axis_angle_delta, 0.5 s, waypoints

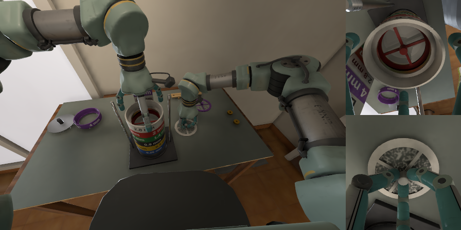R 504 -94 32, 0 0 -100, -98 -19 0, 13, tips 0 -15 147, 13 7 147, -12 7 147. L 405 74 247, 0 0 -100, -96 -28 0, 137, tips 0 77 147, 66 -38 147, -67 -37 147. Base. Head -3 47. Camera 106 -4 538, 68 -4 -73, -6 -100 0

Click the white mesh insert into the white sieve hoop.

right position: 0.0 0.0 4.4; rotation: 0.30 0.95 -0.08 0.3; gripper: 0.9; thumb: 0.0 2.0 -1.3; index: -2.7 -1.5 -1.9; middle: 2.6 -1.5 -1.9
left position: 1.2 2.3 7.8; rotation: -0.24 -0.76 -0.60 0.1; thumb: 0.0 0.0 0.0; index: 0.0 0.0 0.0; middle: 0.0 -0.1 0.0
base: 0.0 0.0 0.0
head: -0.2 0.0
